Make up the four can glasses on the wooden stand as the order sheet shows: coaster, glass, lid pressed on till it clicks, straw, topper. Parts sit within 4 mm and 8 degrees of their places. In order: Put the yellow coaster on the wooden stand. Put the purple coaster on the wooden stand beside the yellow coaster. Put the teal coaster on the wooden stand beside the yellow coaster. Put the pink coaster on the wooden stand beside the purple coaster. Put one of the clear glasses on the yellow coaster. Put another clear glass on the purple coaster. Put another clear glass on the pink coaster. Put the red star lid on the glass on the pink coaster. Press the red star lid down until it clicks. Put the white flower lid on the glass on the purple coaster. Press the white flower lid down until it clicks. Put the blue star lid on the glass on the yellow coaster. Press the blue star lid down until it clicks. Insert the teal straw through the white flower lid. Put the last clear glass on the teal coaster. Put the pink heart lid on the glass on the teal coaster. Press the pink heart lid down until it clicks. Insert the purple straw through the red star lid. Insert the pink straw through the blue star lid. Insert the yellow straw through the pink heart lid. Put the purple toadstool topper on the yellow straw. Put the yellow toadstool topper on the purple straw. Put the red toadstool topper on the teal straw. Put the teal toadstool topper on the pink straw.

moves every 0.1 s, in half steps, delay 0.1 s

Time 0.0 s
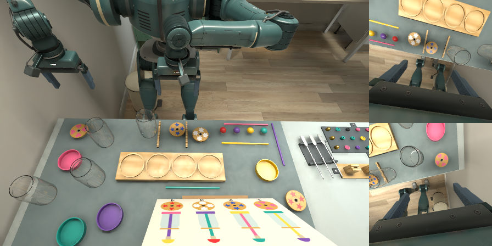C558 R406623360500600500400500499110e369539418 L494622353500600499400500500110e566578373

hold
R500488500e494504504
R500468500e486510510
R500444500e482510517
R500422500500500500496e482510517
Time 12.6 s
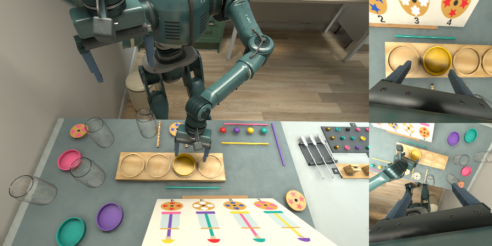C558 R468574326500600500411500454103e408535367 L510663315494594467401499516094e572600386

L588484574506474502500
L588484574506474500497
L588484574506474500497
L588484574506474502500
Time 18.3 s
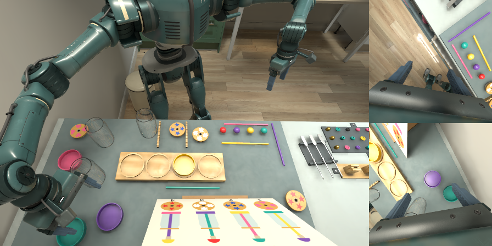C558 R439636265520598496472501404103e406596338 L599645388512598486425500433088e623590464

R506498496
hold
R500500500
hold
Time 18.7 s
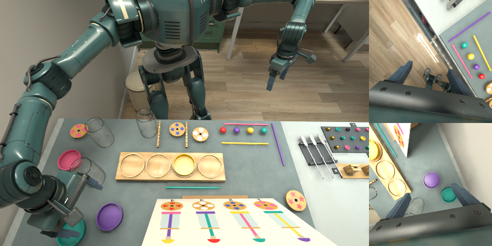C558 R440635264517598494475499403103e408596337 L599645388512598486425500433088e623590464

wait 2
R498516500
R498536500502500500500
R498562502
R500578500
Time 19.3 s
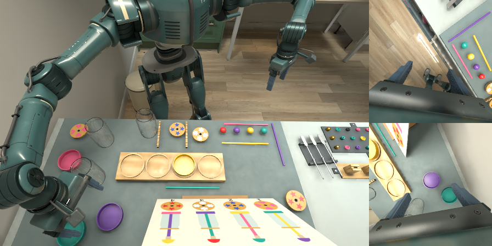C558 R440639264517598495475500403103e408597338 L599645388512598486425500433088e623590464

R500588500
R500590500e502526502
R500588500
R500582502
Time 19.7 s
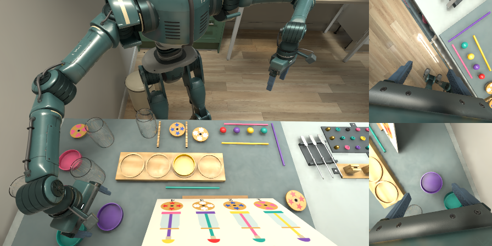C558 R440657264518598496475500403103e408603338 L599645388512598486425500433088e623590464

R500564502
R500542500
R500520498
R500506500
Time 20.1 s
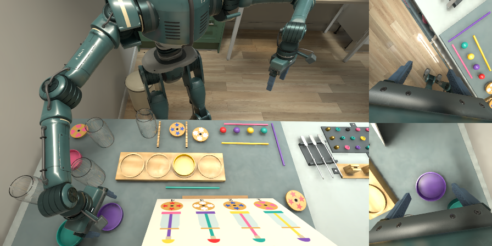C558 R440671264518598496475500403103e410609338 L599645388512598486425500433088e623590464

hold
hold
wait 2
R504514498500500500496
R508526498500500500491
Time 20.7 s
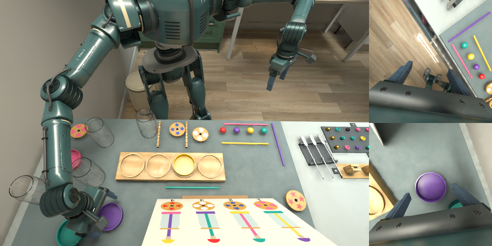C558 R440672264518598495475500403103e411609338 L599645388512598486425500433088e623590464

R508530498
R504522500
R500512500
hold
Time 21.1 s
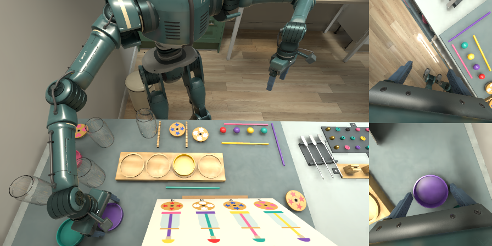C558 R442677263518598496475500403094e412611338 L599645388512598486425500433088e623590464

hold
R500500500500500500478
hold
hold
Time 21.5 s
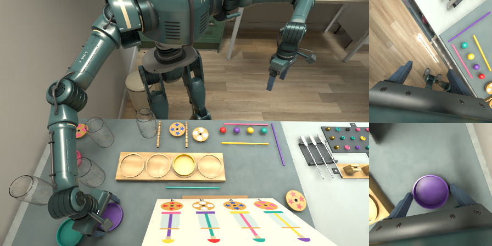C558 R442677263518598496475500403086e413611338 L599645388512598486425500433088e623590464

hold
hold
hold
R502480502
R504456504
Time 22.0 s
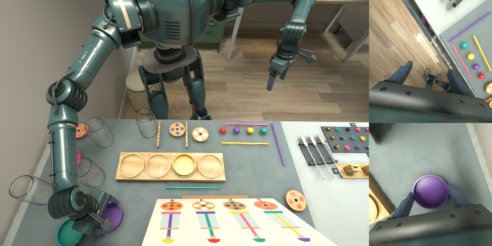C558 R442677263518598496475500403083e412611338 L599645388512598486425500433088e623590464

R512434514
R525426529
R541440549
R554462566e459482521
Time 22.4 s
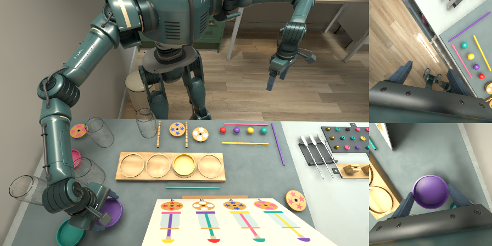C558 R444665267518598495475500403083e407607340 L599645388512598486425500433088e623590464

R562486574e465488521
R564498576
R566504578
R566504580
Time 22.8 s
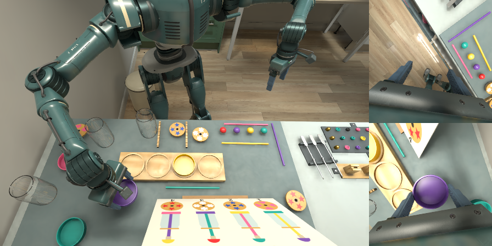C558 R458660284517598495475500403083e399605344 L599646388512598486425500433088e623590464

R566504578
R564506578502498498500
R562512574
R556520564
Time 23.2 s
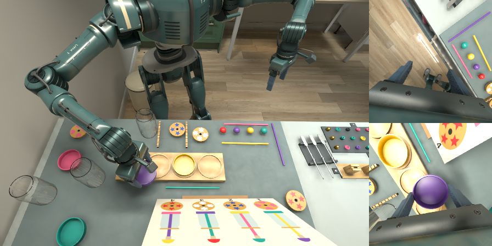C558 R472661301518598496476500403083e399607345 L599645388512598486425500433088e623590464

R535530541
R515534518
R504522504
R500508500
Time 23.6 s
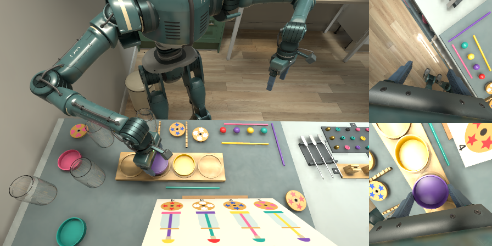C558 R478668308518598496476501403083e401610344 L599645388512598486425500433088e623590464

hold
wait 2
R500502498
R500506498
R500512498
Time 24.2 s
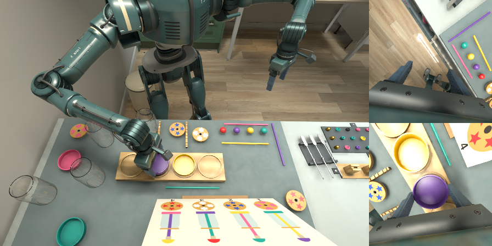C558 R478668308518598496476501403083e401610344 L599645388512598486425500433088e623590464

R500514500
R500514500
R500514500
R500510500
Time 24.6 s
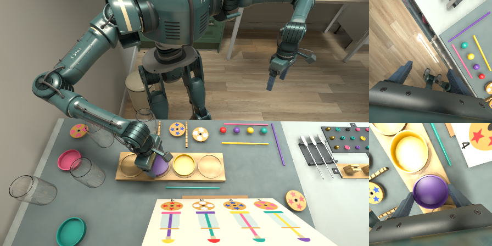C558 R478671308518598496476501403083e401611344 L599645388512598486425500433088e623590464

hold
hold
R500502500500500500511
hold
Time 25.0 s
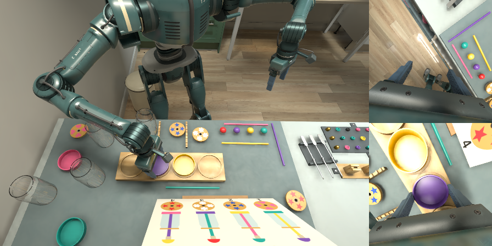C558 R478672308518598496476501403084e401611344 L599645388512598486425500433088e623590464

R500500500
hold
hold
hold
R498478498500502500500e496484498
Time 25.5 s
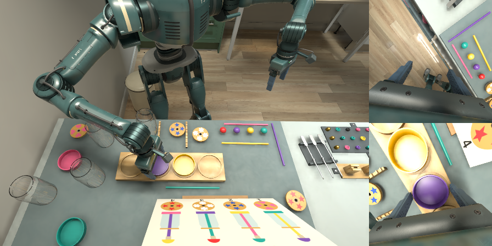C558 R478672308518598496476501403094e401611344 L599645388512598486425500433088e623590464

R490460490500504500500
R465458471498512498500
R441470450498520496503
R426478436496526494500
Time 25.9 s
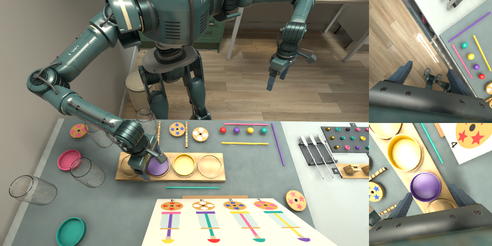C558 R471664302519598494468500405097e397606346 L599645388512598486425500433088e623590464

R420488430496528496500
R418492432496526496500
R420492432496526496500
R420490430496528496500
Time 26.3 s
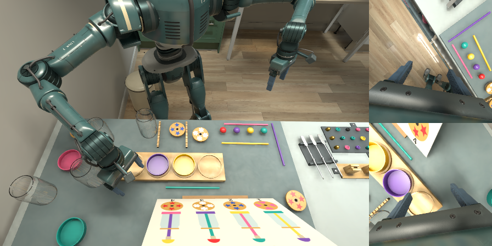C558 R454662287521597487450499414097e392604350 L599645388512598486425500433088e623590464

R418492430496528496503
R418492430496528494500
R420492432496528494500
R420490432494528496500
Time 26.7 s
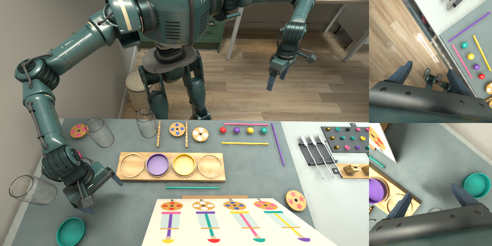C558 R437660272522596480433500426100e391603350 L599645388512598486425500433088e623590464

R420490432494528496500e512496488
R418494430496528496500e522500483
R420502432496526496503e531504475
R434530444496522498500
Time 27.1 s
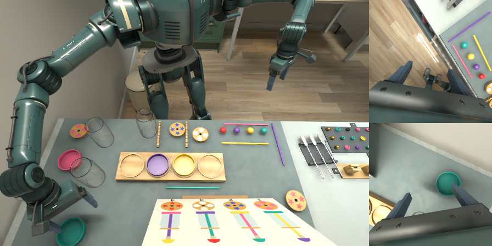C558 R420659258520594474419501441100e396604346 L599645388512598486425500433088e623590464

R451554457496518498500
R473560475498510500500
R490550490
R498528498
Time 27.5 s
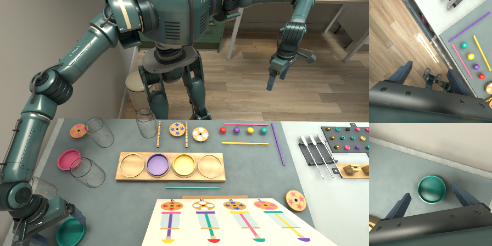C558 R413669251519594471415501448103e402607343 L599645388512598486425500433088e623590464

R500510500498502500500
hold
R500500502500500500500
hold
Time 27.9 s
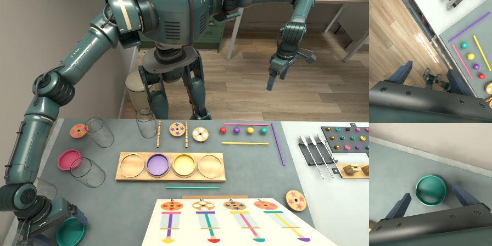C558 R413671251519594470414501448103e403609343 L599645388512598486425500433088e623590464

hold
R504514498500500500496
R504528498500500500491
R504530498
R502522498
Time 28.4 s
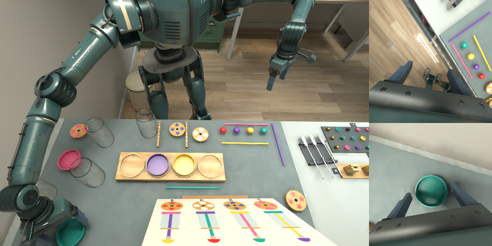C558 R413674251519594470414501448094e404610342 L599645388512598486425500433088e623590464

R500512500
hold
hold
R500500500500500500478
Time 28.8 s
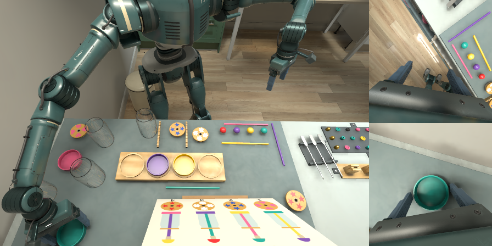C558 R414677251519594470414501448094e406611341 L599645388512598486425500433088e623590464

hold
hold
hold
hold
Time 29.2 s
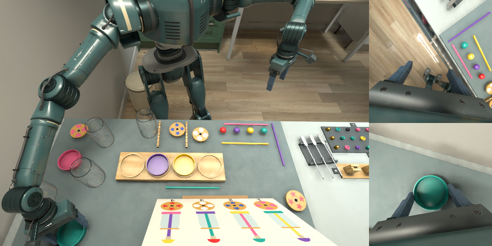C558 R414677251519594470414501448083e406611341 L599645388512598486425500433088e623590464

hold
R502478500
R506452502
R520428511
R541422521500498500500
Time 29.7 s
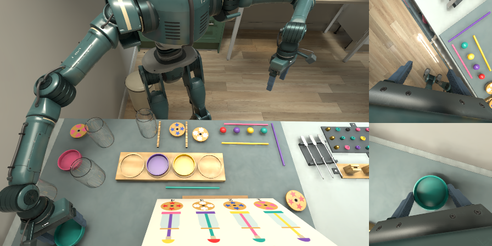C558 R416668252519594470414501448083e401608343 L599645388512598486425500433088e623590464

R565436532500494500500
R583460542502494500500e472480517
R595482545502494498500e482484511
R597492547500492498500e490494506
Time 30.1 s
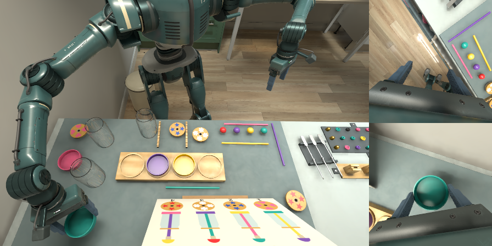C558 R429659259519594471416500446083e395604347 L599645388512598486425500433088e623590464

R599496547500492500500
R597496547502494500500
R599496547502494498500
R599496547500492498500
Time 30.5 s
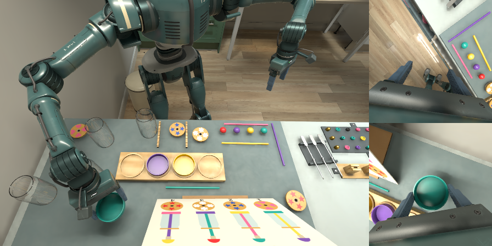C558 R450658269521594472419500442083e395604347 L599645388512598486425500433088e623590464

R597494547500492500500
R597494549500494500500
R597494547500494500500e531504479
R597496547500494498500
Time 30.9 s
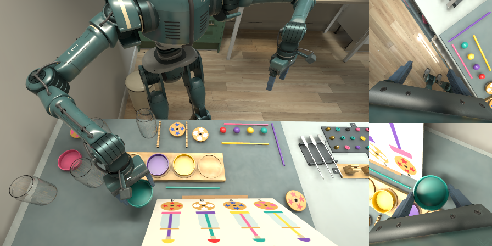C558 R473656281522594473422500437083e401606343 L599645388512598486425500433088e623590464

R597496547502492500500
R597496549502492500500
R597496547500494500500
R597496547500494498500
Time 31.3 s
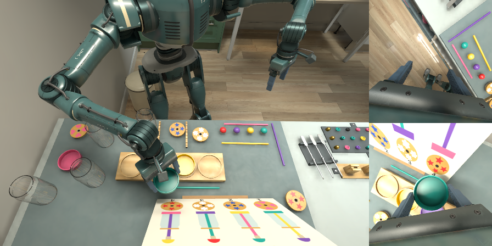C558 R491655290523594474425501434083e409608339 L599645388512598486425500433088e623590464

R597494547500494498500
R597494547500494500500e571504478
R597498547500492500500e575500480
R593506545500492500500
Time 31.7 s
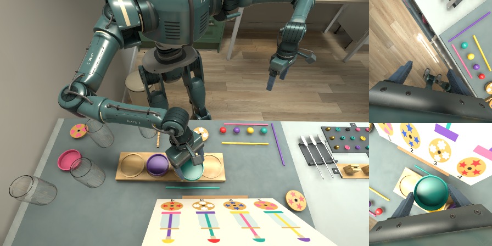C558 R512654300525594475428500431083e423610334 L599645388512598486425500433088e623590464

R579532540
R563556530500496498500
R535560519
R512548508
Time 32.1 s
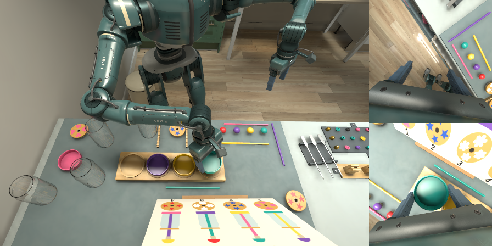C558 R528664308526594476431501428083e439616333 L599645388512598486425500433088e623590464

R502528502
hold
hold
hold
R498504498
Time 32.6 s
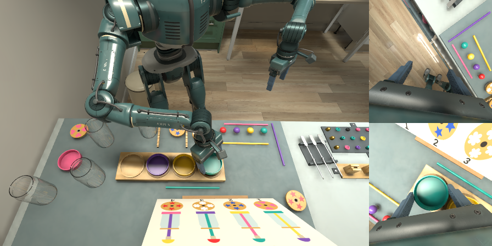C558 R528667308527593476431501428083e439617333 L599645388512598486425500433088e623590464

R500512496
R500518498
R500520500
hold
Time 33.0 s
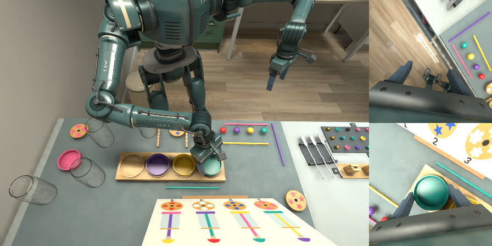C558 R528670308526593476431501428083e439619334 L599645388512598486425500433088e623590464

R500504500
hold
hold
R500500500500500502511
hold
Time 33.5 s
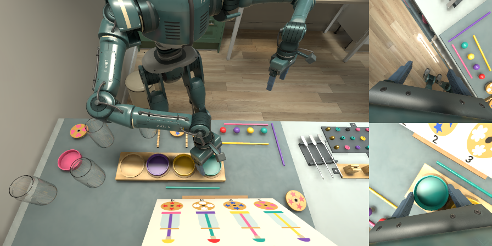C558 R528671308526594476431501428086e439619334 L599645388512598486425500433088e623590464

R500500500500500500500
hold
hold
hold
R500478500
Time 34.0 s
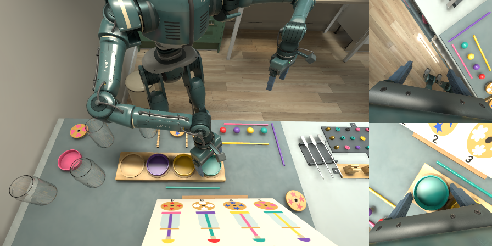C558 R528671308526594476431501428094e439619334 L599645388512598486425500433088e623590464

R500452498500500500503
R500424498
R500406500500500500505e502456486
R502396500e504450486
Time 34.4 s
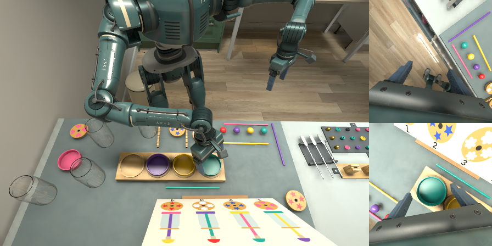C558 R528659308526594476431501428100e439613332 L599645388512598486425500433088e623590464

R500402500e506452488
R500424500
R500446500
R500474500
